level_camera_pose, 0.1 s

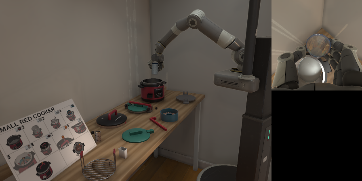R 168 325 1884, -15 78 61, 99 7 15, 52, tips 0 -37 176, 30 32 178, 0 39 178, -30 34 178. Base. Camera 607, -1 28 96, 100 5 0
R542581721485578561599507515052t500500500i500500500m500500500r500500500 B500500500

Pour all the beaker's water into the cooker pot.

R545590734486574566598503518037t500515496i500494499m500487498r500492498
